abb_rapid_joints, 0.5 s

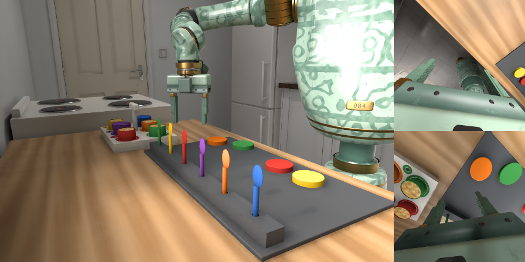R joints 70 84 -85 123 102 -89 48, 342 -392 85, 1 0 -100, -32 95 -1, 72. L joints 77 52 -66 104 126 -126 93, 469 279 188, 0 0 -100, 0 -100 0, 110. Torso joints 371. Base. Camera 961 35 234, -81 -53 -24, -54 84 -2
T_ROB_R: MoveAbsJ [70.2,83.8,-84.9,122.5,102.2,-88.8,48.2], vmax, fine, tool0;
T_ROB_R: g_MoveTo 71.6;
T_ROB_L: MoveAbsJ [77.1,52.1,-66.4,103.8,125.8,-126.3,93.2], vmax, fine, tool0;
T_ROB_L: g_MoveTo 110.0;
Set_torso [370.7];
Set_base [0.0,0.0,0.0];

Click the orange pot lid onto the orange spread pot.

T_ROB_R: MoveAbsJ [72.6,79.5,-93.5,124.0,95.0,-83.8,50.9], vmax, fine, tool0;
T_ROB_L: MoveAbsJ [77.2,52.2,-66.4,103.8,125.9,-126.3,93.2], vmax, fine, tool0;
